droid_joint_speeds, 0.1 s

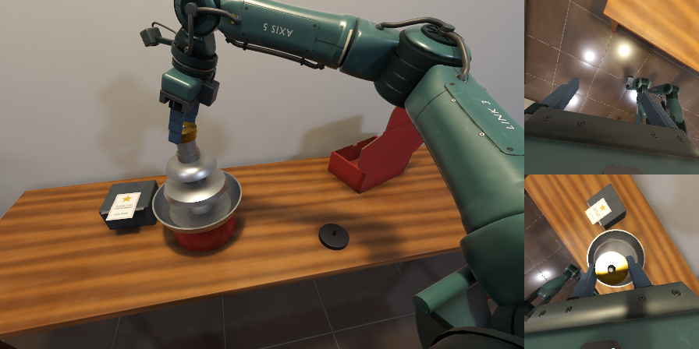R joints 106 28 -88 82 -78 80 1, 547 -62 298, 21 29 -93, 81 -58 0, 52. L joints 44 87 -18 106 95 -115 19, 342 471 269, 0 0 -100, 0 -100 0, 110. Torso joints 337. Base. Head -24 39. Camera 108 -35 516, 71 -32 -63, -41 -91 0

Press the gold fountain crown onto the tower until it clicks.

[-0.07, 0.04, -0.02, 0.06, -0.04, -0.08, 0.01, 0.26, 0.00, 0.00, 0.00, 0.00, 0.00, 0.00, 0.00, 0.00, 0.000, 0.000, 0.000, 0.00, 0.00, 0.00]
